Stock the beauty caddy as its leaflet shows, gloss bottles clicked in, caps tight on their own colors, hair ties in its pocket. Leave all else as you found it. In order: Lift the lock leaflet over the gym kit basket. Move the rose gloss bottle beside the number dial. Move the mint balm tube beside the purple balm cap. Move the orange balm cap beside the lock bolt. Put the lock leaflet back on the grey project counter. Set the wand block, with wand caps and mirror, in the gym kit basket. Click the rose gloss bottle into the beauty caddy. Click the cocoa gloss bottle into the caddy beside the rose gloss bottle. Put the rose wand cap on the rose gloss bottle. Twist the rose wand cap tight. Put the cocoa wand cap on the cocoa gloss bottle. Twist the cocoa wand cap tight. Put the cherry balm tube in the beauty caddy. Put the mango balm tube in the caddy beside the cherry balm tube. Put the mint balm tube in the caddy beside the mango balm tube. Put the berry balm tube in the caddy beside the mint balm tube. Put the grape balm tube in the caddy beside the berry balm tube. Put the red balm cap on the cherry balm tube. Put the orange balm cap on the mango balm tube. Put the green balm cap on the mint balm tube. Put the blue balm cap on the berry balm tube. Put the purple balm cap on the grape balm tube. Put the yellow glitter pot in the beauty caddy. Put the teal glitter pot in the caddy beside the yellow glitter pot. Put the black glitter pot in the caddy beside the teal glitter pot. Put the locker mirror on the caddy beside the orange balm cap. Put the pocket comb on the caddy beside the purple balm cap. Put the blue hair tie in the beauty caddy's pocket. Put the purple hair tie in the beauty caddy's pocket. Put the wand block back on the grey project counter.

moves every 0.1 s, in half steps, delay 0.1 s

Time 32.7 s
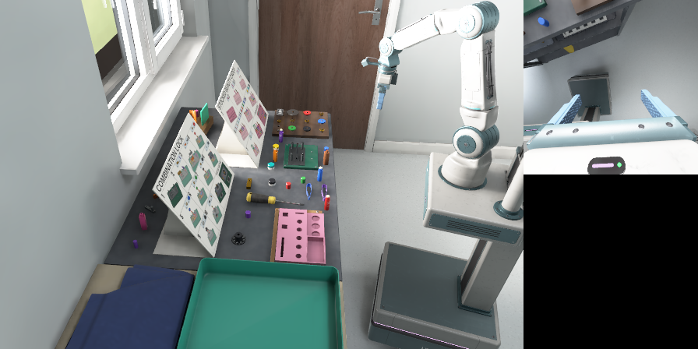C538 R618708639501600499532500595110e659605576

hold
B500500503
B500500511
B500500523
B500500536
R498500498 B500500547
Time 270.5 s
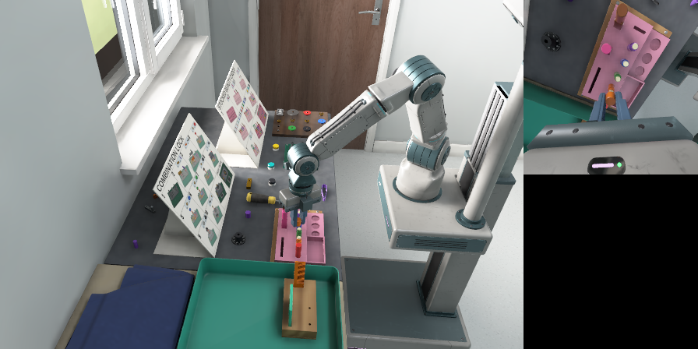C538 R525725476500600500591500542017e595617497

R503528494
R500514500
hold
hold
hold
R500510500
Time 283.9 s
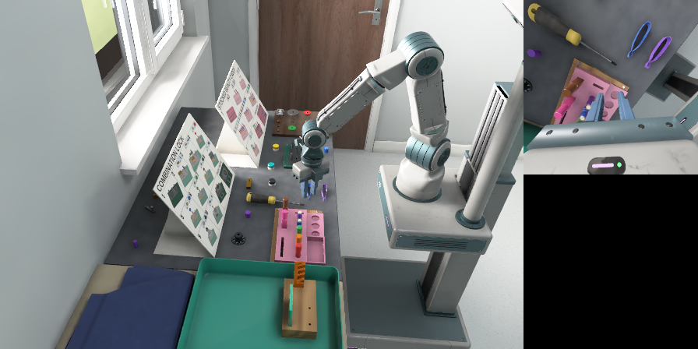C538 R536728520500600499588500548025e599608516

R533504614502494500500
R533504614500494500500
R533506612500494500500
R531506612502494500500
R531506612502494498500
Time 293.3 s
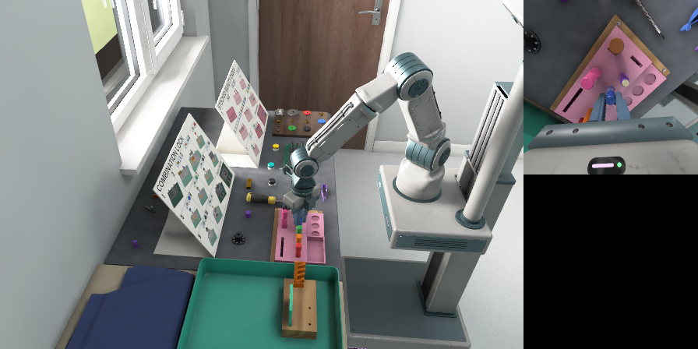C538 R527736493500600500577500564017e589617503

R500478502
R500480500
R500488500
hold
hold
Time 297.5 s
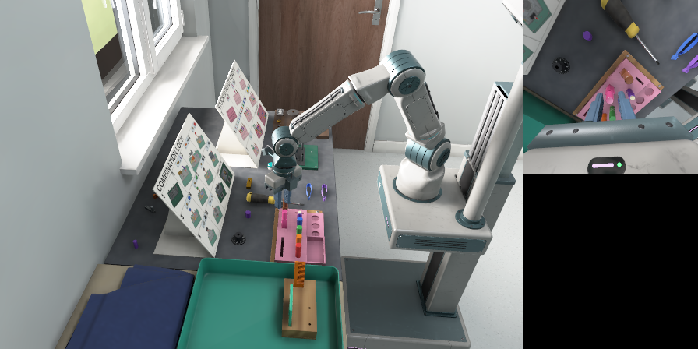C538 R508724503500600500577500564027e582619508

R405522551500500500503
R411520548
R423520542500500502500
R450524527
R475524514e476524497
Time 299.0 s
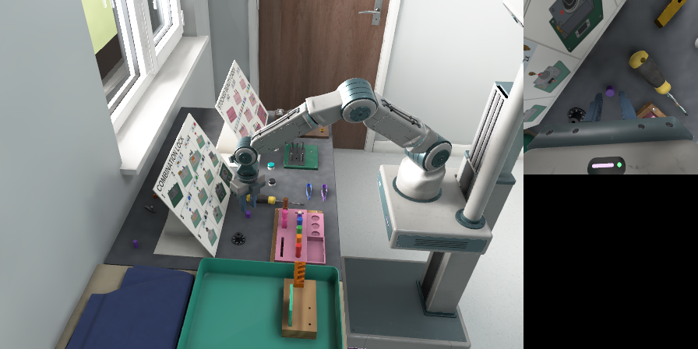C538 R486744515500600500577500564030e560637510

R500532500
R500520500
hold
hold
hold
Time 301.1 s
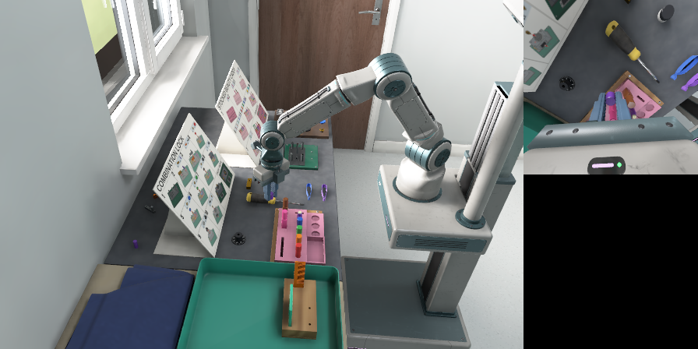C538 R509724508500600500577500564017e586616510

R587492472
R567514478
R543530486
R520534494
R506526499
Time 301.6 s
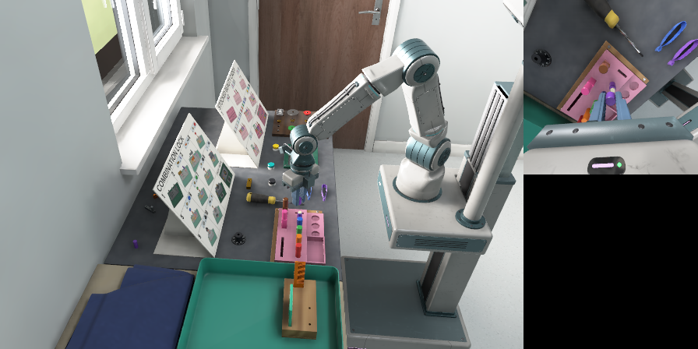C538 R527726502500600500577500564017e595611511

R502514500
R500502500
hold
hold
R500510500e496506489
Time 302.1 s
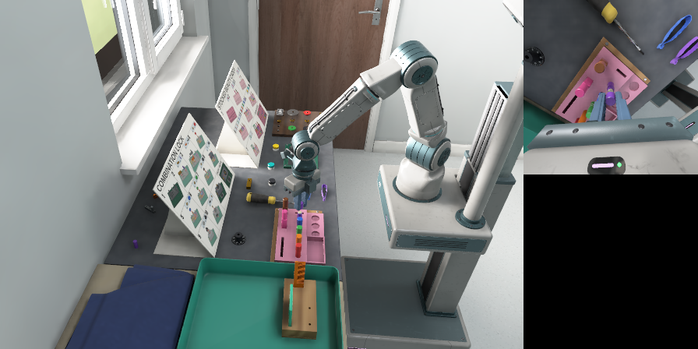C538 R528728502500600500577500564017e594612510

R500520500
R500524500
R500522500
R500518500
R500518500
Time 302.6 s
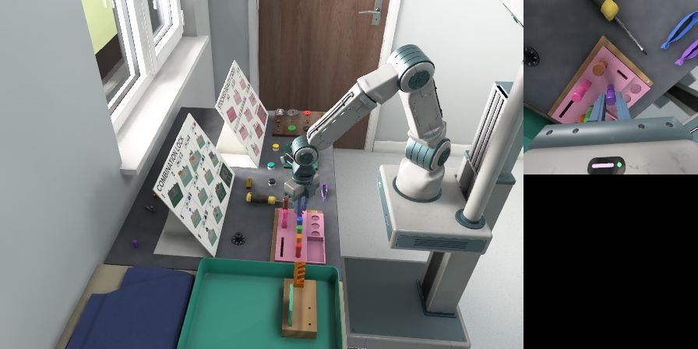C538 R528733502500600500577500564017e592614508

R502520500
R502522500
R500520500
R500520500
R500514500
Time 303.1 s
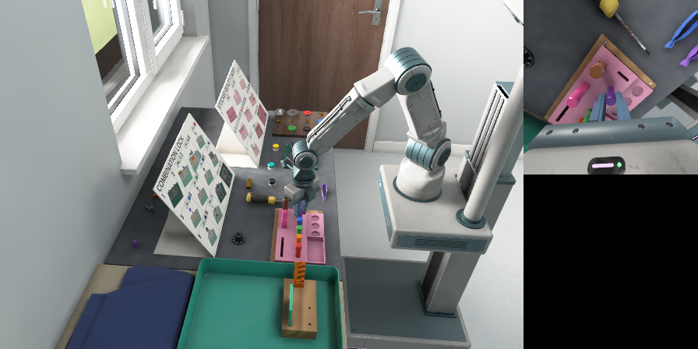C538 R528736502500600500577500564017e589615507

R500506498
R500498500
R500492500
hold
hold
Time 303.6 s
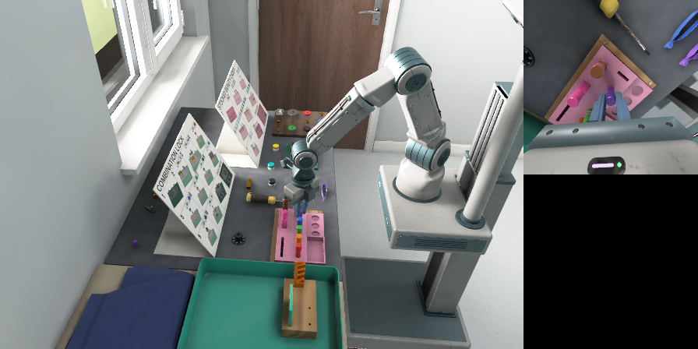C538 R528736502500600500577500564017e590615507

hold
R500504500
R500506500
R500506500
hold
hold
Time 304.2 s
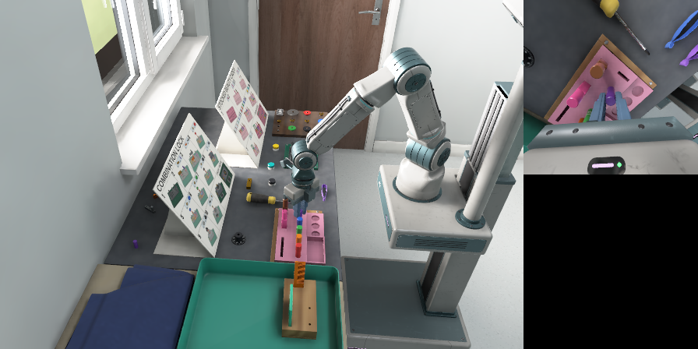C538 R528736502500600500577500564017e589615507

R500500500500500500510
R500500500500500500507
hold
hold
R500492500
R500476500
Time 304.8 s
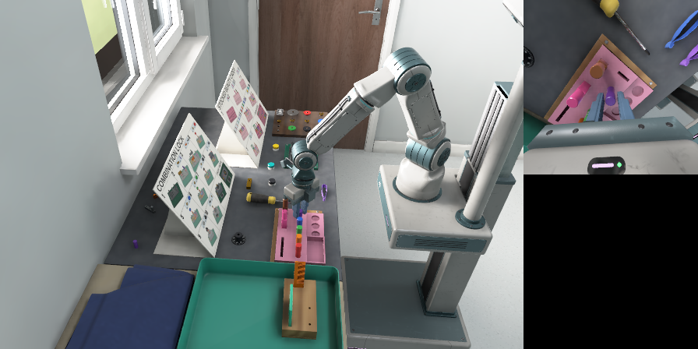C538 R528736502500600500577500564024e590615507

R500456508
R497440524500502500500
R494448552500502500503
R488472581500504500500
R484496603500504500500
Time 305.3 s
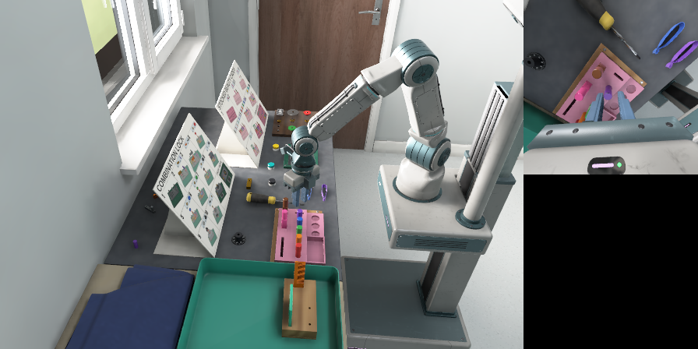C538 R527725507500600500577500563027e595611512

R483506611500506500500
R484508613
R484508613500504500500
R484508613500506500504
R484510613502506500500
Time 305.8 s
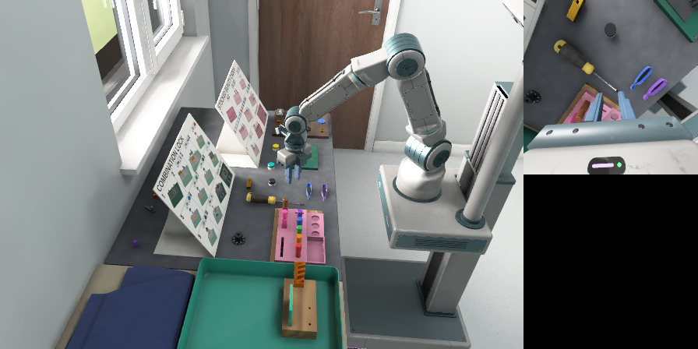C538 R522726539500600499580500560029e588612524

R485510611502504500500
R485510611500504500500
R484508613500506500500e460522537
R484508613502506500500
R485508611502504500504
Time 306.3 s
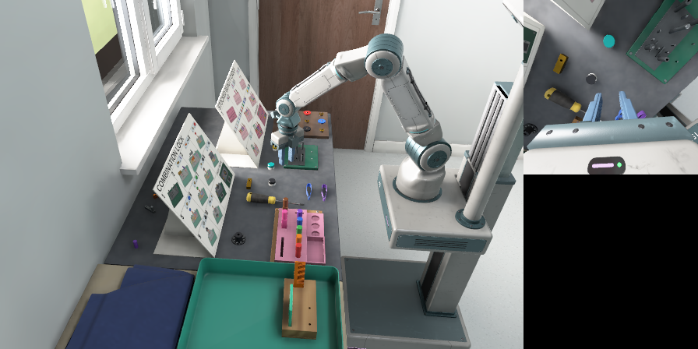C538 R519728566500600499583500556031e579616532

R484508613500504500500
R484508613500506500500
R484510613
R485508611502504500503
R485508609502506500500
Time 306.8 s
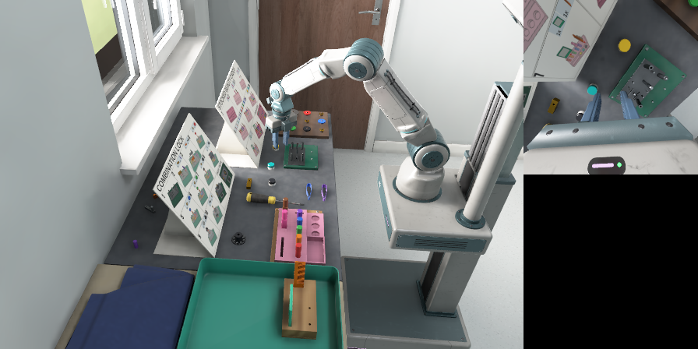C538 R514731599500600500585500552038e567626550

R489506590
R492506564500502500500
R495502536
hold
hold
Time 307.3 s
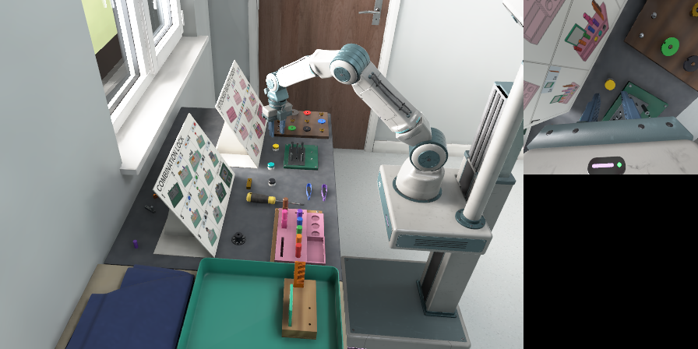C538 R512732616501600500587500550038e564632559

hold
R500500500
R500502500
R498512498
R499526496
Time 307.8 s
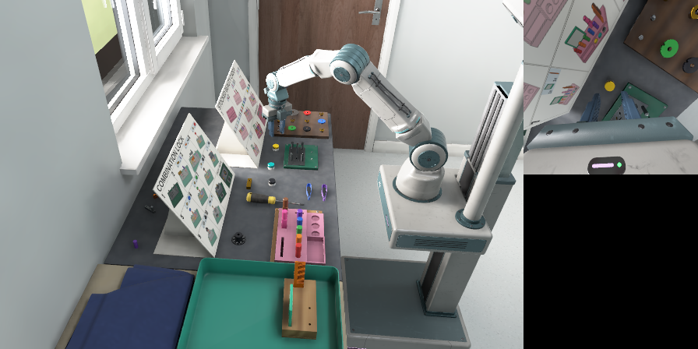C538 R512733616500600500587500550038e564632559

R499544496
R500558498
R500554500
R500542502
R500526500
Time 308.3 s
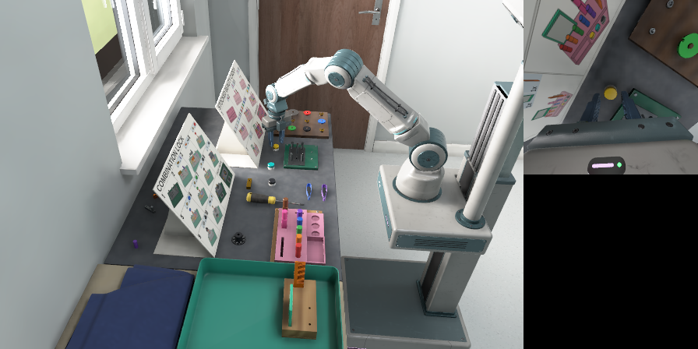C538 R511745616501600500587499550038e560637561

R500518500
hold
hold
hold
R500500500500502500462
hold
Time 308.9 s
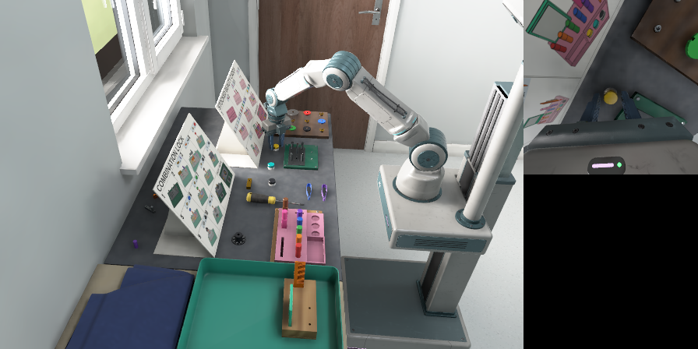C538 R511748616501600500587500550038e559639561

hold
hold
R500492500
R500476500e504490491
R500452500e511480484
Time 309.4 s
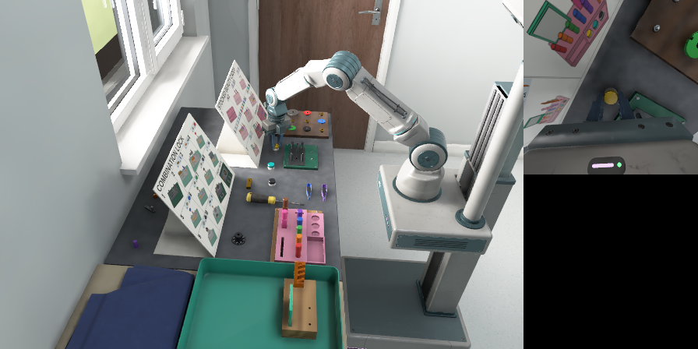C538 R511747616501600500587500549024e559639561

R500428498
R505418485
R509424463500504500500
R514446436500510500500
R519474410500514500500
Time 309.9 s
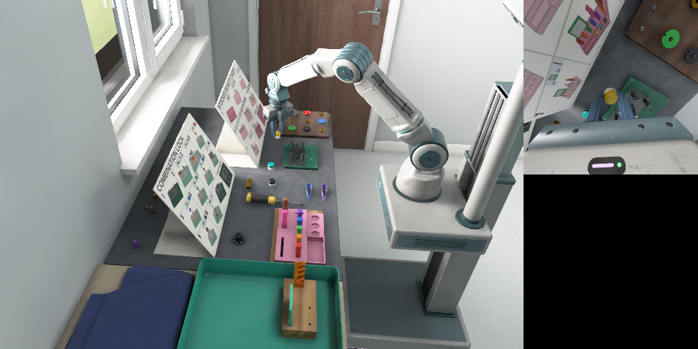C538 R513728608500600500589500546024e567627552

R524494397500514500500
R525500393500514500500
R525502393498514500500
R525502393498516500500
R525502393498516498500
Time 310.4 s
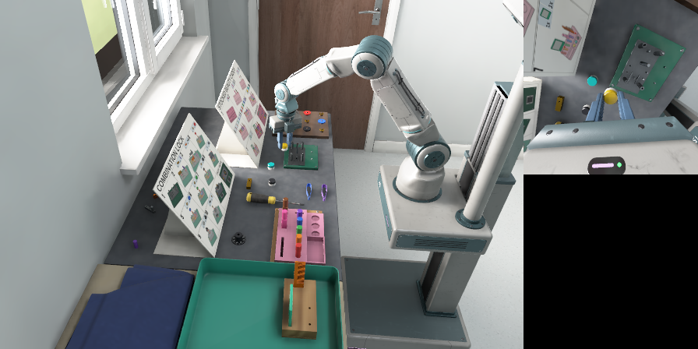C538 R519727583500600500594500535024e575619539

R525502393500514498500
R523504392500514500500
R525504393498516500500e538484450
R524502395498516500500e538486452
R525502393500514500500
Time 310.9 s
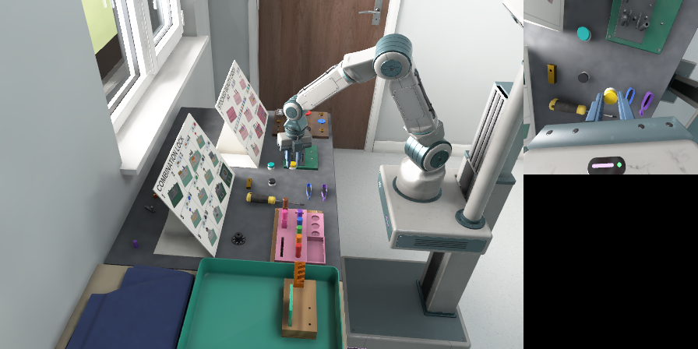C538 R526728555500600500598500521024e585613526

R525502393500514500500
R525502393498514500500
R525502393498514500500
R525502393498516500500
R525502393500516500500
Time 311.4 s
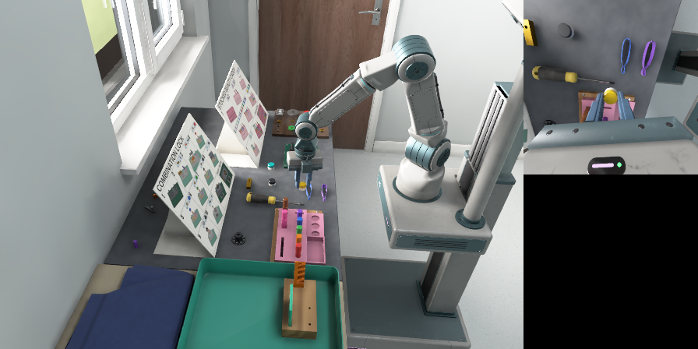C538 R532729526500600500600500508024e595610515

R525502393500514500500
R524506395498514500500
R524510397498514500500
R519524410498512500500
R515546432500510500500
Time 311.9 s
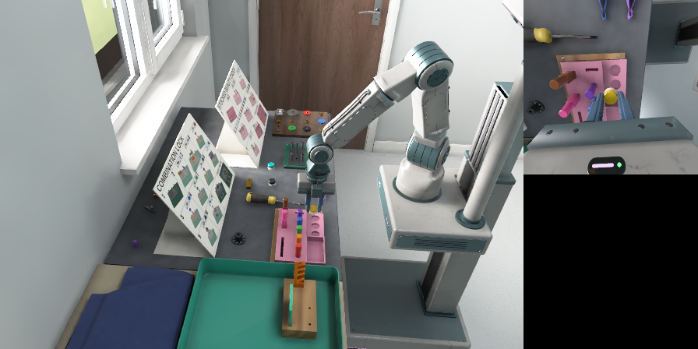C538 R539730498500600500600500495024e602611505

R508556461500506500500
R503548484
R502530498
R502514500
hold
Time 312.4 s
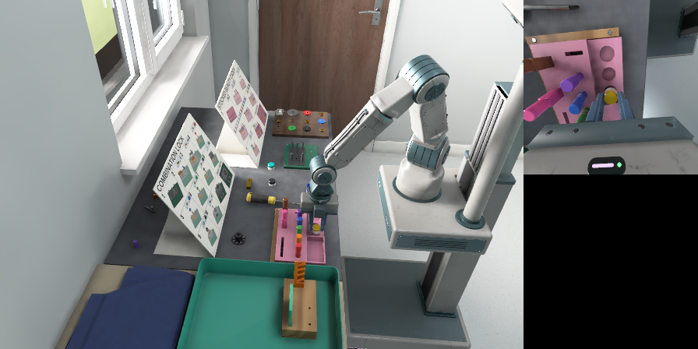C538 R540742491500600500600500491024e597616497

hold
hold
R498506500
R498514500
R498516500
R500514500e494508489
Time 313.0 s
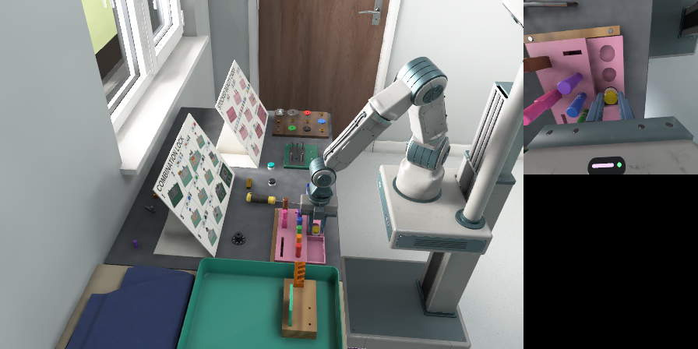C538 R540744491500600500600500491024e596617496

R500512500
R500510500
R500506500
hold
hold
R500502500500500500510
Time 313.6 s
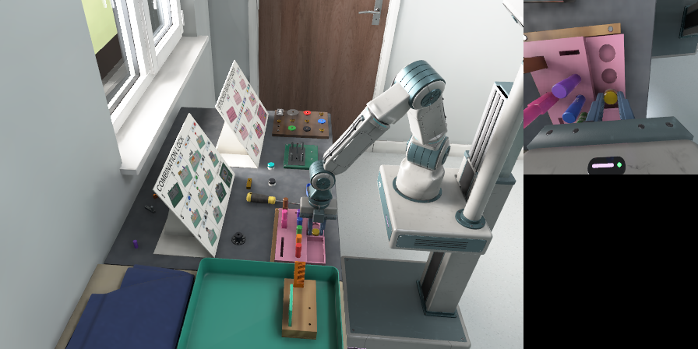C538 R540746491500600500600500491024e595618494

R500502500500500500508
hold
hold
R500490500
R500474500
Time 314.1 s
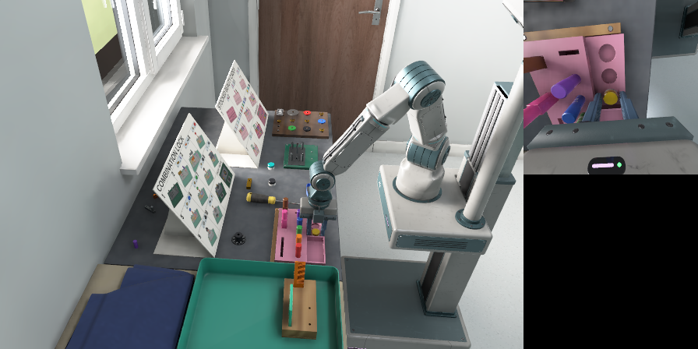C538 R540746491500600500600500491032e595618494

R500450502
R498424508
R491420525
R482436553
R470464580
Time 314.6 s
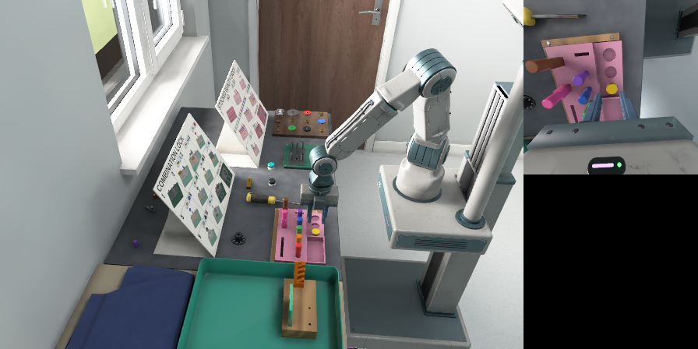C538 R539732493500600500600500491032e602612501

R465488597
R461504607500500500503
R461508609
R461508609
R461506609
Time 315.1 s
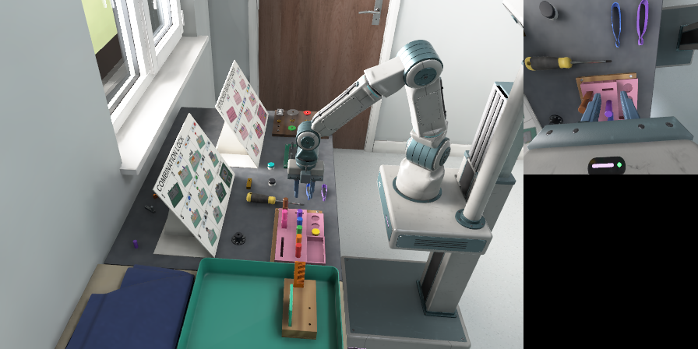C538 R529728521500600500600500491035e593612511

R461506609
R461506609
R461508609
R461508609
R461506609502500500503
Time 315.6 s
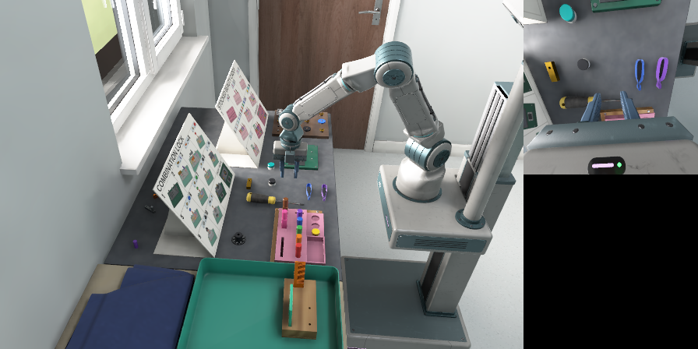C538 R520730547500600499600500491035e582616519

R461506607
R461506607e447536541
R464506605
R469506588
R478504561
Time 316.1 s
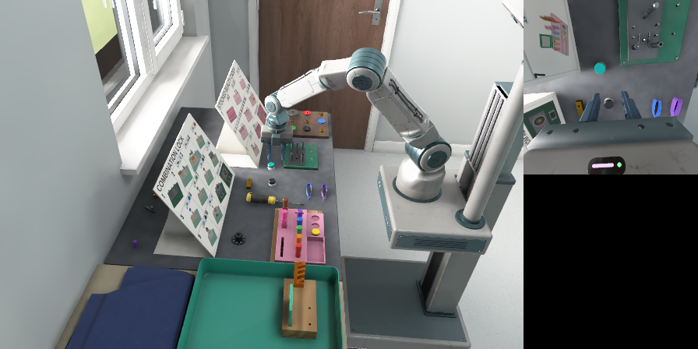C538 R509732575500600500600500491038e568625531

R487502534
R495500513
hold
hold
hold
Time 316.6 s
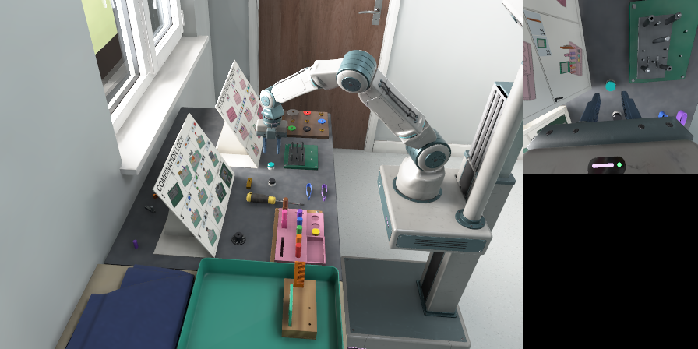C538 R506732584500600500600500491038e564628536

R500512500
R500526498
R498546498
R498558500
R500554502
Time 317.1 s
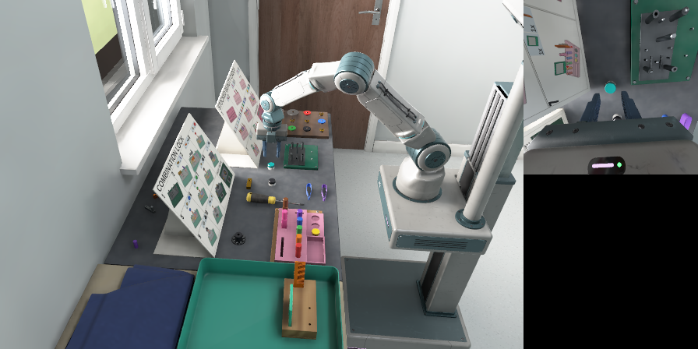C538 R506738583500600500600500491038e562630536

R502542500
R502526498
R500516500
R500508502
R500504500
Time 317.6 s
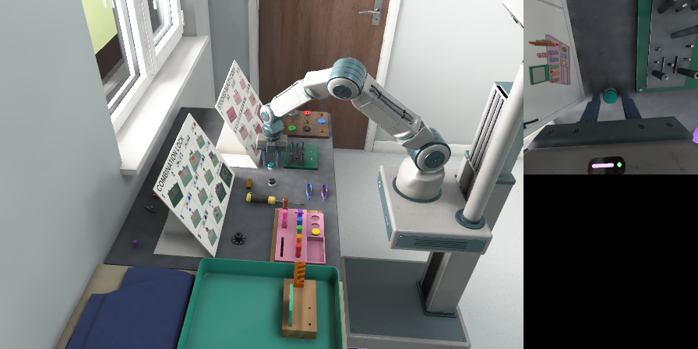C538 R506748584500600500600500491038e558635538

hold
hold
R500498500500500500462
hold
R500500500
hold
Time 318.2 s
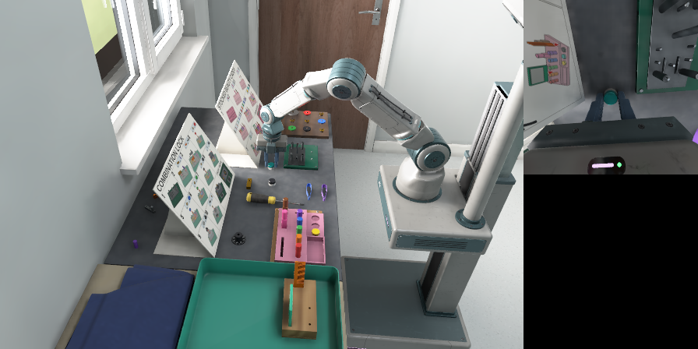C538 R506748584500600500600500491025e558635538

R500498500
R500482500
R500462500
R500432498
R504414491
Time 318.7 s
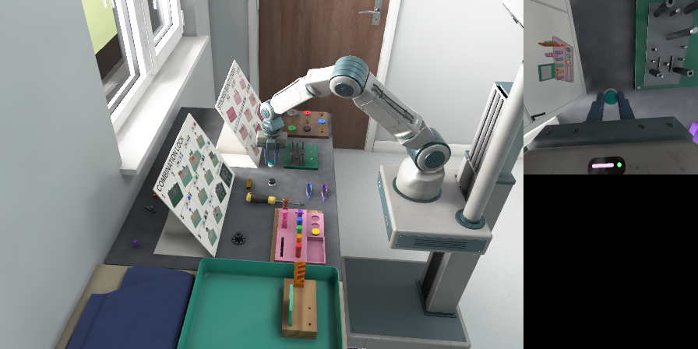C538 R506743584500600500600500491024e559633537

R515418466
R526438440
R535468413
R542492398
R545504391
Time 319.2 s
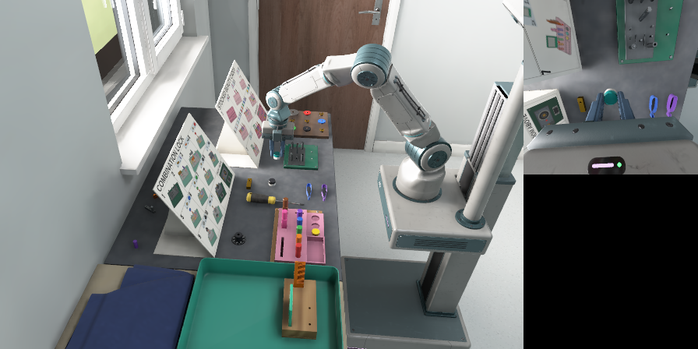C538 R512727569500600500600500491024e572621529

R545504391
R545504393e552476453
R545504393
R545504391
R545504393
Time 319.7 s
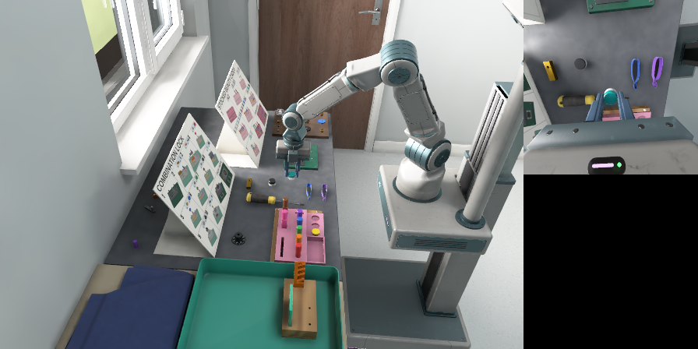C538 R524728540500600501600500491024e586614517

R545504393
R545504391
R544506390498500500500
R542512396
R534532417
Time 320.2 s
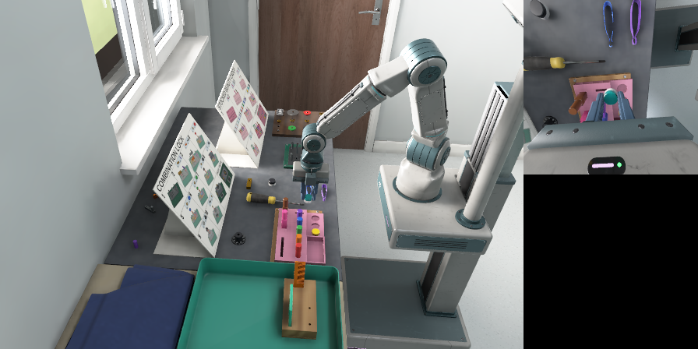C538 R537730509500600500600500491024e600610508

R526554440
R514556468
R507544487
R502524498
hold
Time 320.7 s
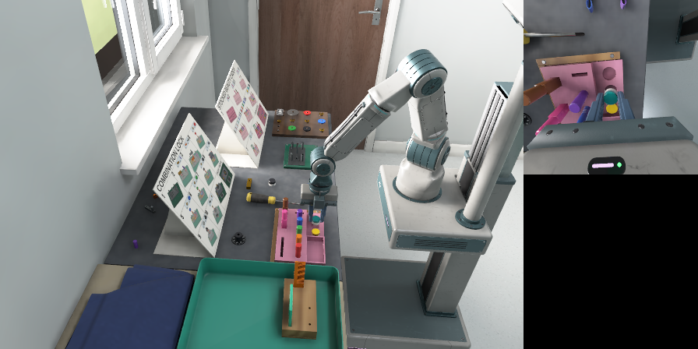C538 R541741500500600500600500491024e597614501

hold
hold
R498508500
R498516500
R498516500
R500512500
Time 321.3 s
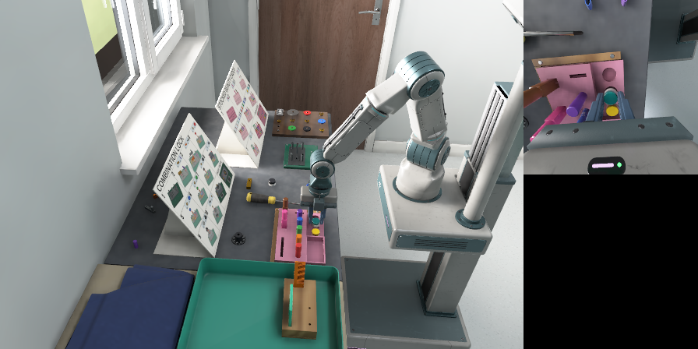C538 R541743500500600500600500491024e595615500

R502512500
R500514500
hold
hold
R500502502500500500510
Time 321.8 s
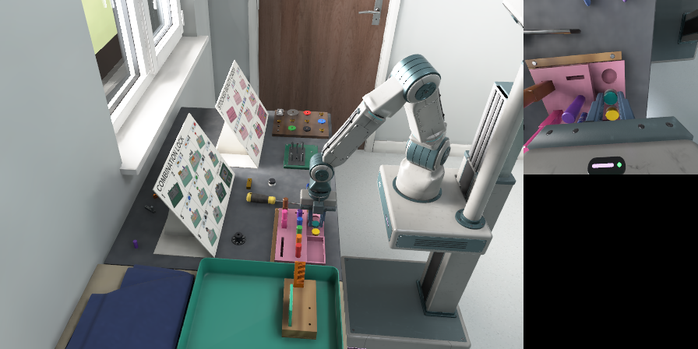C538 R541746500500600500600500491024e593616499

R500502502500500500508
R500498500
R500484500
R500468500
R500442502
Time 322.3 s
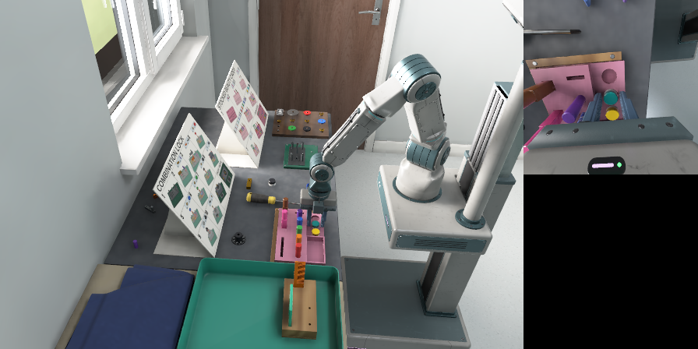C538 R541745500500600500600500491032e594616500

R497424507
R485426528
R472444550
R458474571
R449496586500500500503
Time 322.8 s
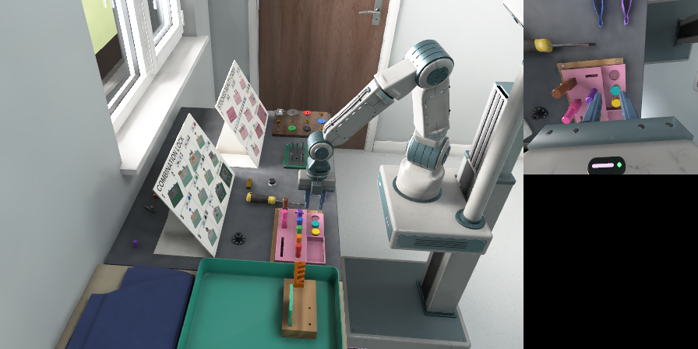C538 R538729506500600500600500491032e602610508

R445508593
R445510593e443522509
R445510593
R446510591502500500500
R445510593
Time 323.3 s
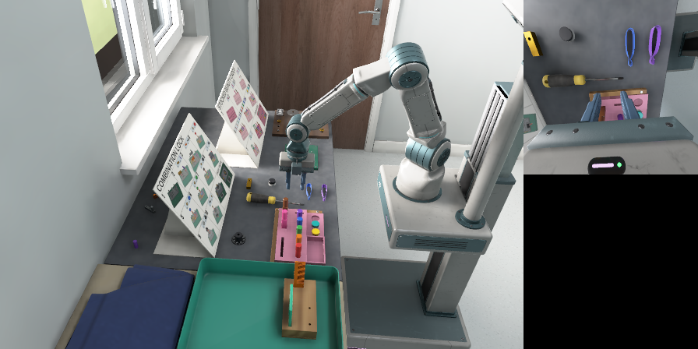C538 R524729529500600500600500491035e588614512

R447508594500500500503
R448508590
R452508582
R464506562
R476504540
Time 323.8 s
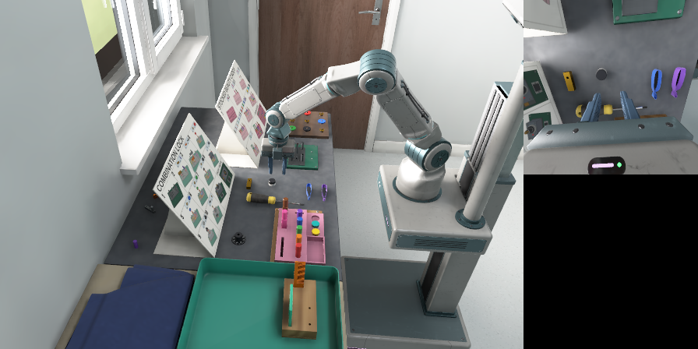C538 R510732553501600499600499491035e573622520

R490502519
hold
R500500500
hold
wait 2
R500512500
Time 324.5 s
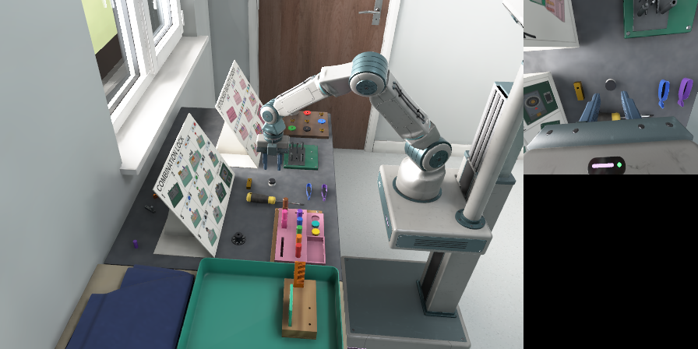C538 R506732559500600500600500491038e570624523

R500526500
R500546500
R500558502
R500554502
R500540500
